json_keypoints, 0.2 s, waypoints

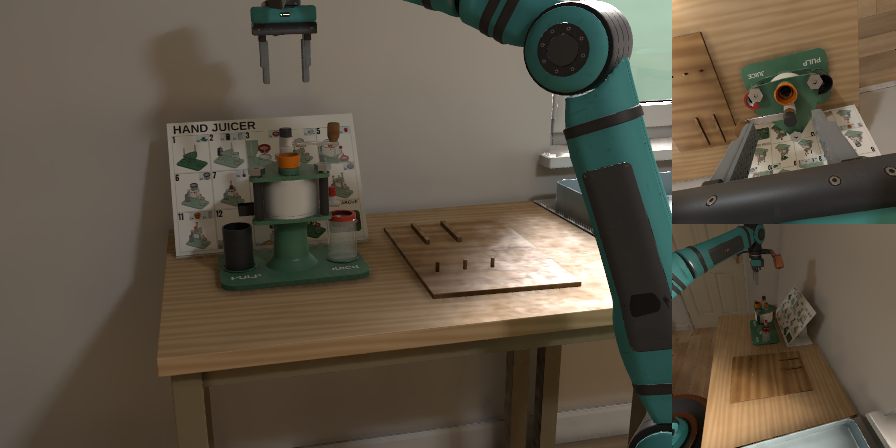R 630 441 386, 0 0 -100, 8 100 0, 60. Camera -672 712 505, 92 -25 -29, -27 -96 -3
{"arm": {"points": [630.4, 441.0, 506.0, 627.1, 401.4, 386.0, 633.8, 480.9, 386.0]}}

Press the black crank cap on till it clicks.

{"done": true}
